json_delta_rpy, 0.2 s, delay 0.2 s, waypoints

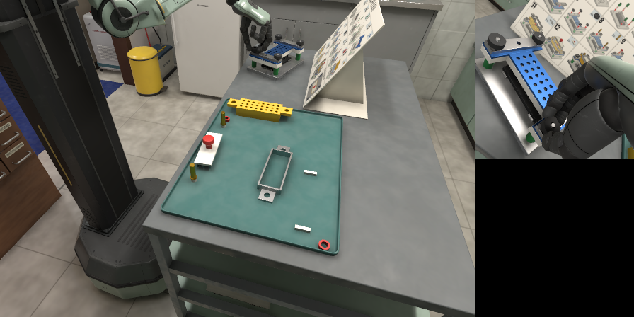R 417 384 971, 0 0 -100, 98 18 0, 17, tips 15 35 148, 31 71 150, 9 72 150, -13 51 67. Camera 704 -603 1370, -24 69 -68, 94 34 1

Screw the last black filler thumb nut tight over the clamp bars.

{"arm": {"position": {"x": -0.6, "y": 0.3, "z": -0.3}, "rotation": {"roll": -0.2, "pitch": 0.2, "yaw": -13.0}, "grip": 0.01, "thumb": {"thumb_x": 10.0, "thumb_y": 32.9, "thumb_z": -12.0}, "index": {"index_x": -2.7, "index_y": -15.7, "index_z": -6.1}, "middle": {"middle_x": -2.2, "middle_y": -18.9, "middle_z": -9.1}, "ring": {"ring_x": 0.1, "ring_y": -1.2, "ring_z": 1.3}}}
